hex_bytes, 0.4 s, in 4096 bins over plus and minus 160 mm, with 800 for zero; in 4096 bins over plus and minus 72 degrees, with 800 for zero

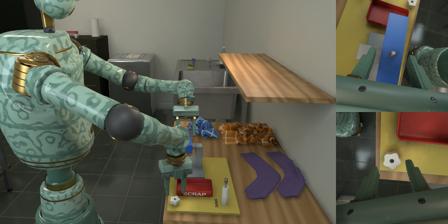R 26 624 857, 0 100 0, 97 0 26, 48. L 79 517 1109, 0 79 -61, -100 0 0, 56. Base. Camera 696, 0 35 94, 100 0 0

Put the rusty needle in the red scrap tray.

8077F66F480080080090377A80089F8008008007E2800800800
